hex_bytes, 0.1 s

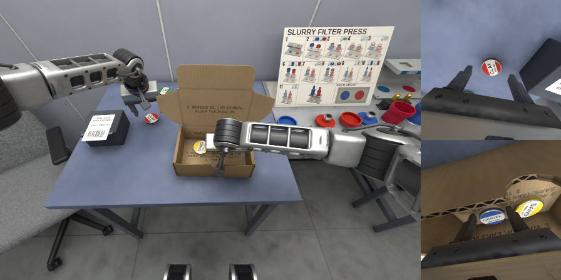R 44 498 353, 1 90 44, -100 0 3, 66. L -227 449 489, -5 98 20, -97 0 -23, 80. Base. Head 0 52. Camera 516, 0 79 62, 100 0 0

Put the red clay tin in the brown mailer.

7E18007A48008008006747F680685980080080046B800800800800800
